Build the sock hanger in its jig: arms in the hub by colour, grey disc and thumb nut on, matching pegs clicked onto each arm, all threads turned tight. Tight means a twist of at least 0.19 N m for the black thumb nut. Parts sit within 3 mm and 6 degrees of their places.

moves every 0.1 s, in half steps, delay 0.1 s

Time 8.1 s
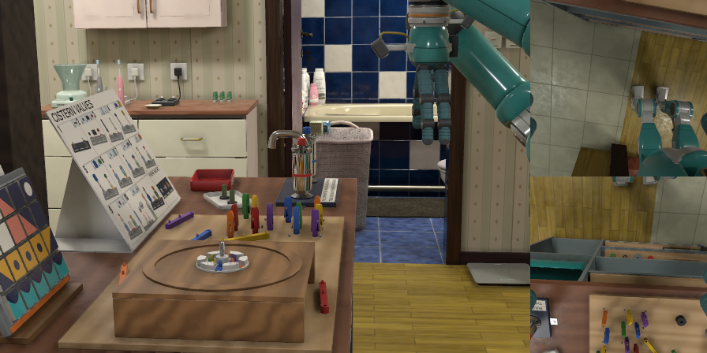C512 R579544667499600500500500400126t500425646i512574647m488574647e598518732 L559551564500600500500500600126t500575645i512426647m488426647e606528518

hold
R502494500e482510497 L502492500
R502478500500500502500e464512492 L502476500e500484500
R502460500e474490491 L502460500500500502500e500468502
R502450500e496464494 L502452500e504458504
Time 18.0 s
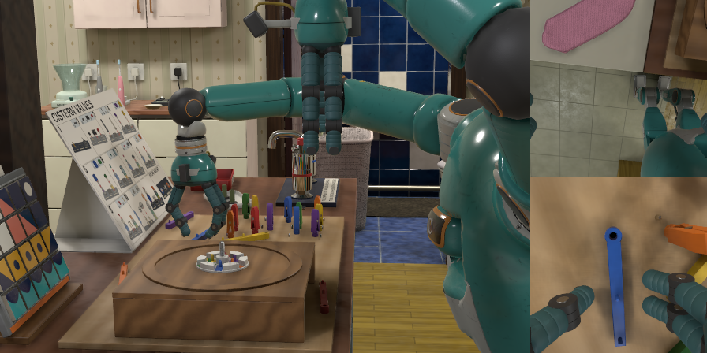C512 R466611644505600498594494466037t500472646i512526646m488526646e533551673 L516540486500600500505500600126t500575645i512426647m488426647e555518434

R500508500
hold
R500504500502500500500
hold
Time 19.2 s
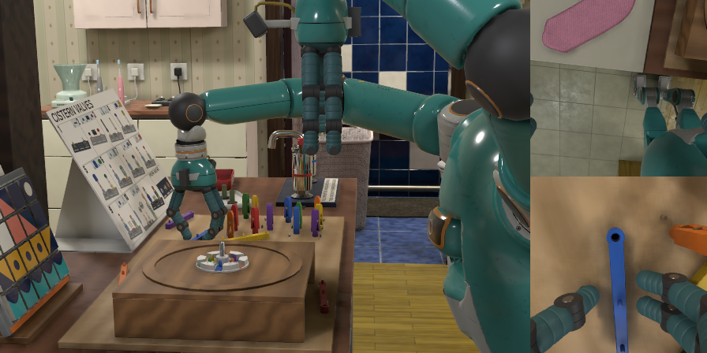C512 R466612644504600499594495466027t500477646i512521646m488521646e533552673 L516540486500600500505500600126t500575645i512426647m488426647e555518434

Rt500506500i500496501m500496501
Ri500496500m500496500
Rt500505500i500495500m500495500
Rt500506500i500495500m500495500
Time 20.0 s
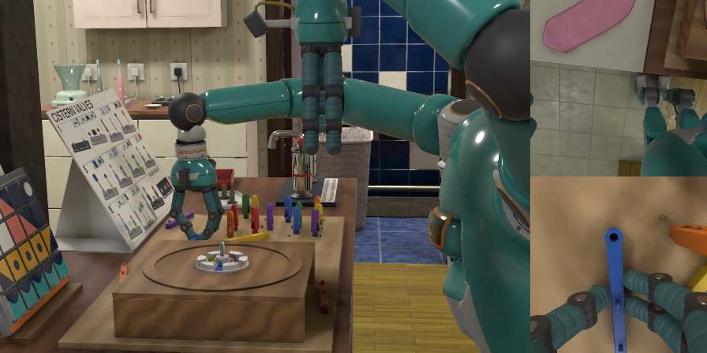C512 R466612644505600499594495466009t500486647i512511647m488511647e533552673 L516540486500600501505500600126t500575645i512426647m488426647e555518434

R502488500t500509496i500495497m500495497
R500472500t500513493i500491495m500491495
R500462498t500514493i500489495m500489495
R500462500t500513494
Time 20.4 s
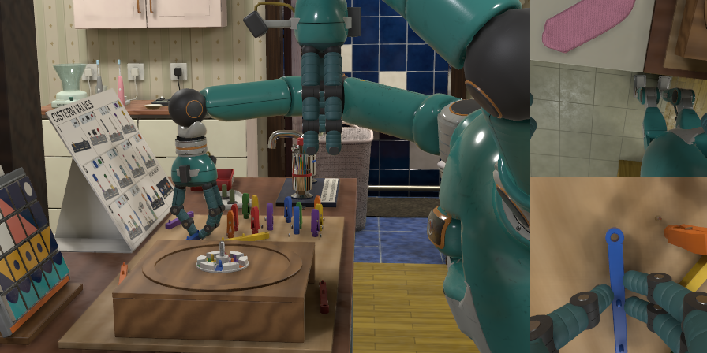C512 R466610644505600499594495466006t500488646i512511646m488511646e533551673 L516540486500600500505500600126t500575645i512426647m488426647e555518434

R498466500
R498478500
hold
hold
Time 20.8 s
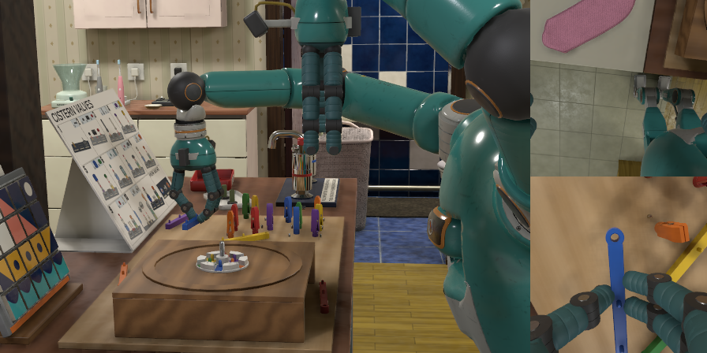C512 R466603644505600499594495466006t500488645i512511646m488511646e533548673 L516540486500600501505500600126t500575645i512426647m488426647e555518434

R503482484
R506464460500498500500
R511460425500494500500
R514468399500492500500e477482471
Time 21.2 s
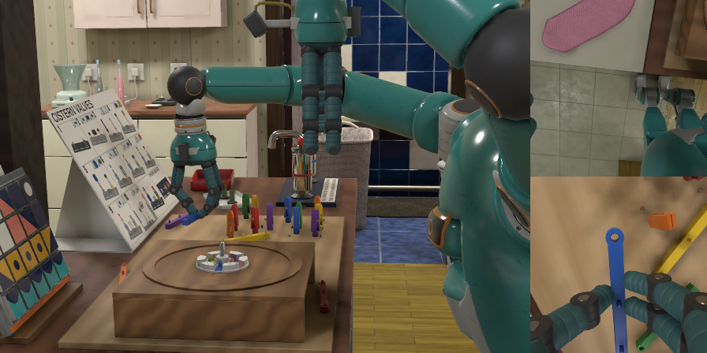C512 R466599640505600499594495467006t500488645i512511646m488511646e532547672 L516540486500600500505500600126t500575645i512426647m488426647e555518434

R515470387500492500500e470480461
R517474383498494500500e464484454
R517478381498494500500e462488448
R517476381500492500500e461488442
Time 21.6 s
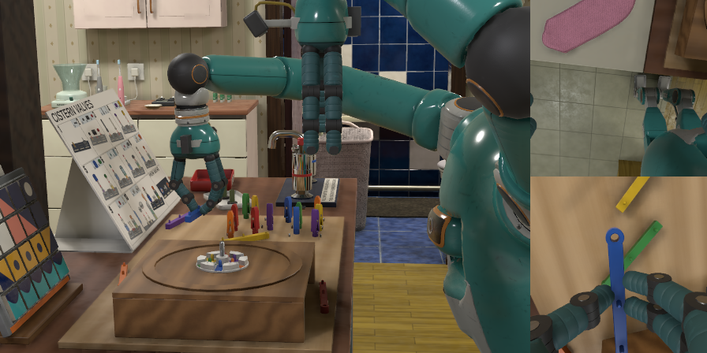C512 R470592617505600499596495472006t500488645i512511646m488511646e526543664 L516540486500600500505500600126t500575645i512426647m488426647e555518434

R517476381500492500500e461488434
R517478381498492500500e463488428
R515480381498492500500e465488421
R517482381500492500500e468486415
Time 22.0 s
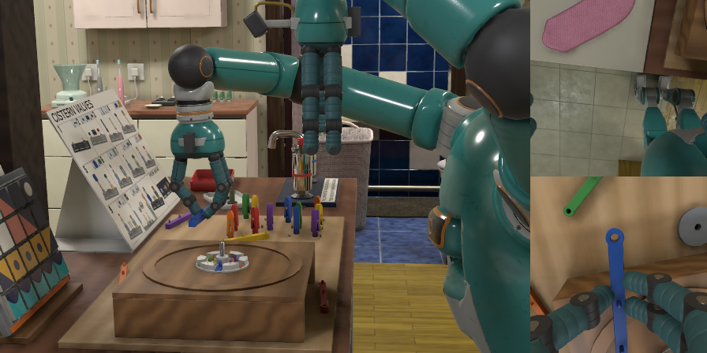C512 R474587591505600499597495478006t500488645i512511646m488511646e518541650 L516539486500600500505500600126t500575645i512426647m488426647e555518434

R517484381500494500500e472488409
R517484379498494500500e478488405
R517490381498492500500e484492401
R517494383498492500500e488494398
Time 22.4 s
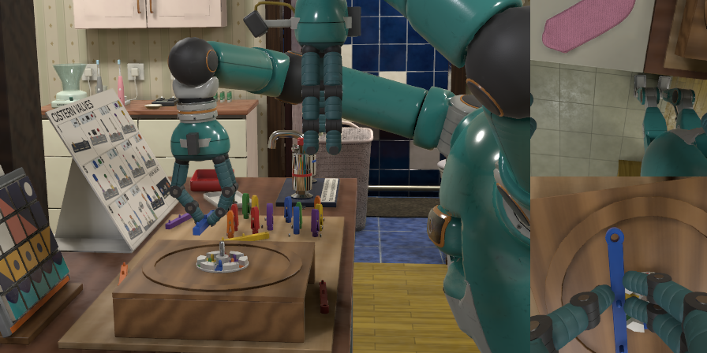C512 R477584566505600499598495483006t500488645i512511646m488511646e511538630 L516540486500600500505500600126t500575645i512426647m488426647e555518434

R515510395500494500500e494502408
R512528413500494500500e499510426
R506542448
R501546480
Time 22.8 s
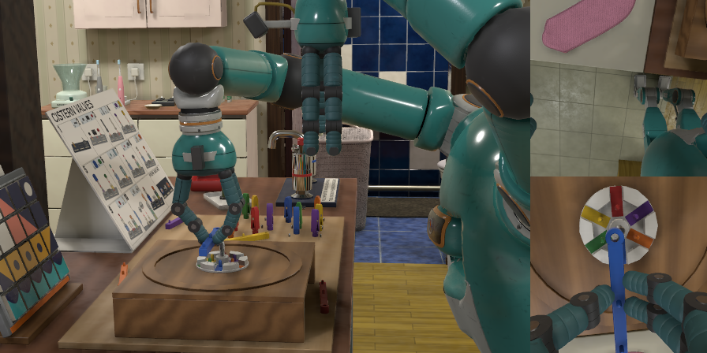C512 R481586543506600500599494488006t500488645i512511646m488511646e510538610 L516540486500600500505500600126t500575645i512426647m488426647e555518434

R500532498
R500512502498498500500
hold
hold
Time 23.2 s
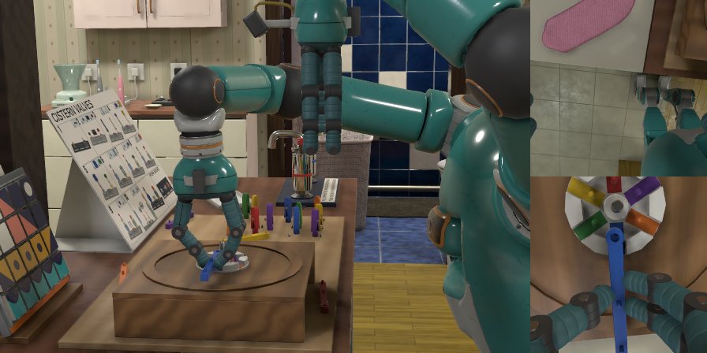C512 R481592540506600499599494489006t500488645i512511646m488511646e509542609 L516540486500600500505500600126t500575645i512426647m488426647e555518434

R504498500
R506498500498500502500
hold
R502502500
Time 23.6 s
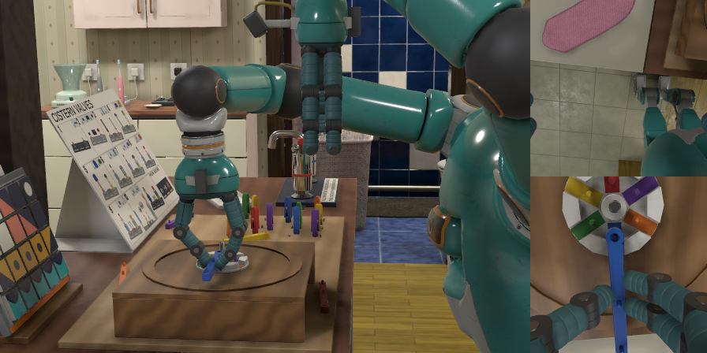C512 R482592540505600498599495490006t500488645i512511646m488511646e509542610 L516540486500600501505499600126t500575645i512426647m488426647e555518434

R500504500
R500506500
R500508500
R500512500
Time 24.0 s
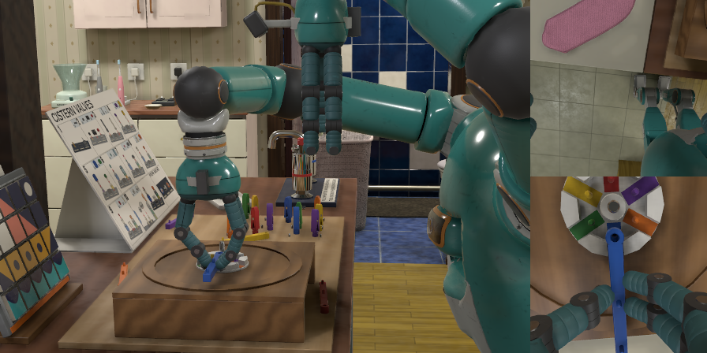C512 R482593540505600498599495490006t500488645i512511646m488511646e509542610 L516540486500600501505499600126t500575645i512426647m488426647e555518434

R498512500500504500500
R496510500500508500500
R498506500
hold
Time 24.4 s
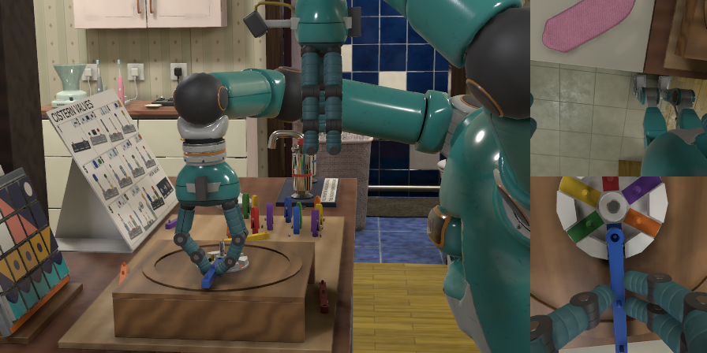C512 R481595540505600498599495487006t500488645i512511646m488511646e509543610 L516540486500600501505500600126t500575645i512426647m488426647e555518434

hold
hold
Rt500506498i500494498m500494498
R500498500t500499500i500499500m500499500
Rt500499500i500502500m500502500
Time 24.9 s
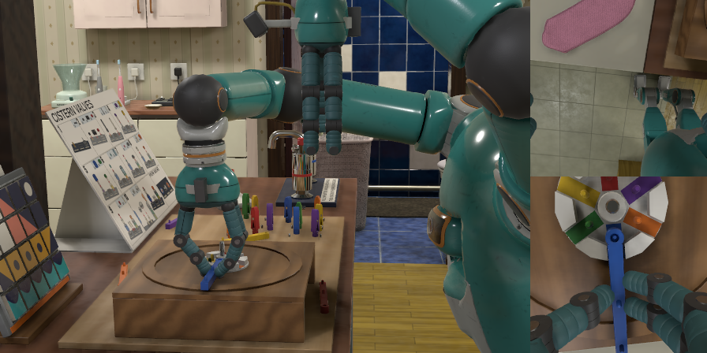C512 R481595540505600498599495486006t500488646i512511646m488511646e509544610 L516540486500600500505500600126t500575645i512426647m488426647e555518434

R500494500t500498500i500503500m500503500
R500474502500502500500t500497500i500504500m500504500
R498450510500506500500t500492499i500508500m500508500
R496446542500516500500t500488499i500513500m500513500e505468534
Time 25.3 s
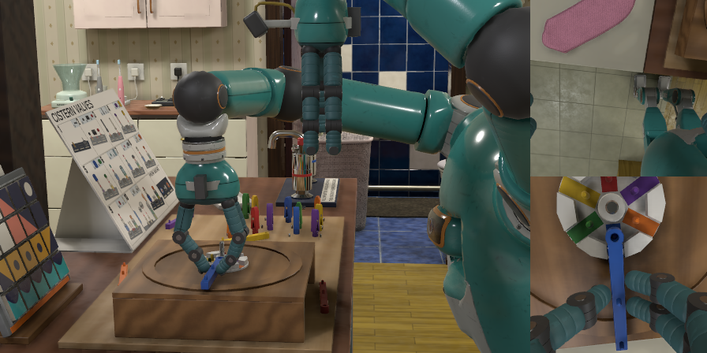C512 R481593540505600498599495486012t500485646i512514646m488514647e509542610 L516540486500600500505500600126t500575645i512426647m488426647e555518434

R491456578500526500500e509472572
R491480607500532498500t500494500e508486594
R489498619500536500500e515496607
R489516623502538500500
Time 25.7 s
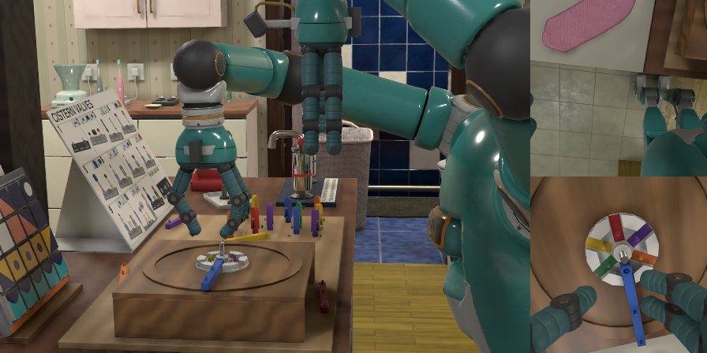C512 R480584555504600497595495469035t500473645i512526647m488526647e511537623 L516539486500600501505499600126t500575645i512426647m488426647e555518434

R489524621502538498500
R489528619500536498500
R489532619500536500500e534514591
R489536621502538500500e542510584
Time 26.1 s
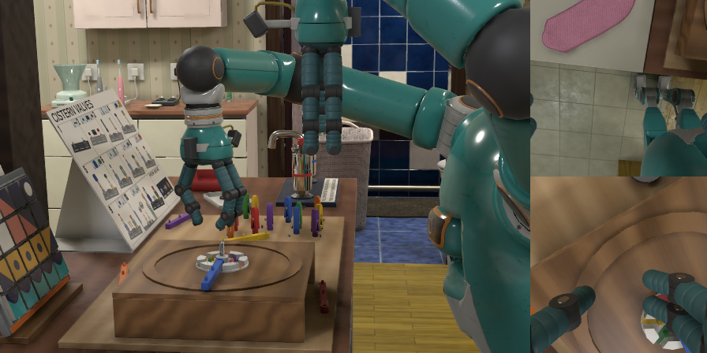C512 R477588581504600496583495444037t500473645i512527647m488527647e516540646 L516540486500600501505499600126t500575645i512426647m488426647e555518434

R489540619502538500500e541514576
R489546615502536498500e543518570
R491546607502534498500
R494544582502526500500
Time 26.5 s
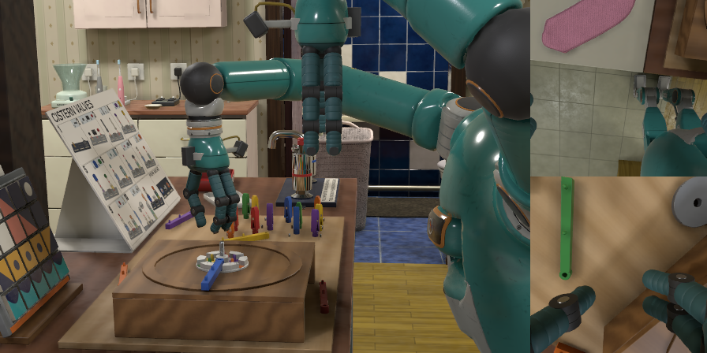C512 R475597607503600496564495423037t500473645i512527647m488527647e525543663 L516540486500600501505499600126t500575645i512426647m488426647e555518434

R496538554500518500500
R497522526500510500500
hold
hold
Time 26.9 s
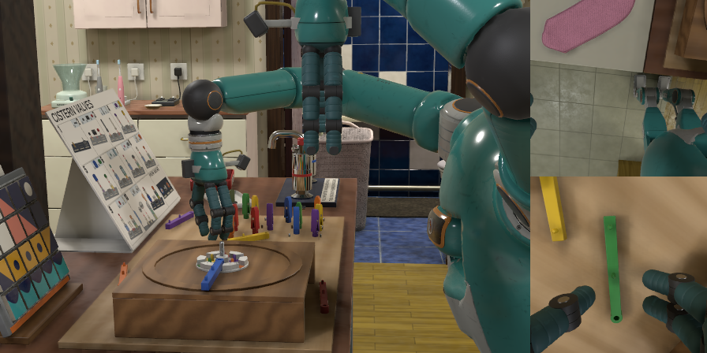C512 R474605620503600495552494415037t500473645i512527647m488527647e530547670 L516540486500600501505499600126t500575645i512426647m488426647e555518434

hold
R500510498t500505500i500495500m500495500
R500520500
R500528500i500495500m500495500
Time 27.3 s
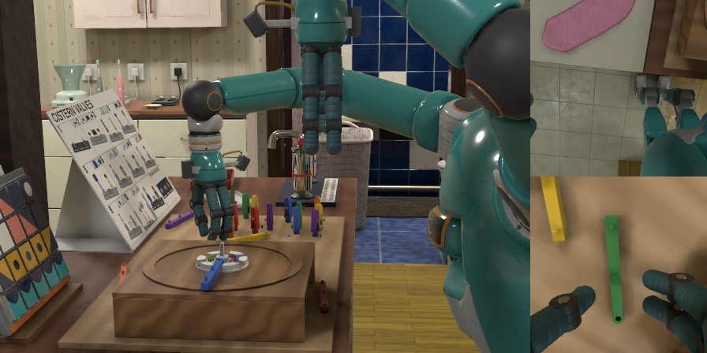C512 R474605620503600496552495414035t500474645i512526647m488526647e530547670 L516540486500600501505500600126t500575645i512426647m488426647e555518434

R500530500t500504500i500495500m500495500
R500526500500498500500t500504500i500495500m500495500
R498518500t500504500i500495500m500495500
R500510500t500504500i500495500m500495500
